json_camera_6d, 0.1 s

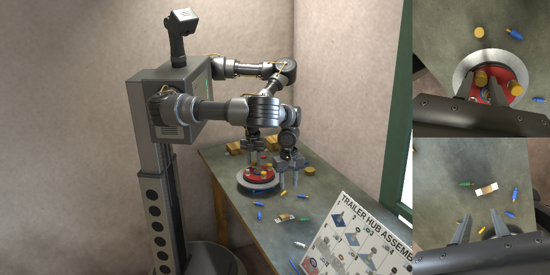R 321 182 1498, 9 90 42, -98 15 -12, 40. L 220 114 1770, 8 90 42, 91 10 -40, 33. Base. Camera 971, -9 -90 -43
{"right": {"position": [0.321, 0.182, 1.498], "rotation": [0.168, 0.403, -0.900, -0.982, 0.148, -0.117], "gripper": 0.040}, "left": {"position": [0.220, 0.114, 1.770], "rotation": [0.402, -0.418, 0.815, 0.912, 0.102, -0.398], "gripper": 0.033}, "base": [0.000, 0.000, 0.000]}

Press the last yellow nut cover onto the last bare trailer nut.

{"right": {"position": [0.321, 0.182, 1.498], "rotation": [0.166, 0.404, -0.900, -0.982, 0.147, -0.116], "gripper": 0.040}, "left": {"position": [0.219, 0.113, 1.770], "rotation": [0.402, -0.417, 0.815, 0.912, 0.101, -0.398], "gripper": 0.039}, "base": [0.000, 0.000, 0.000]}
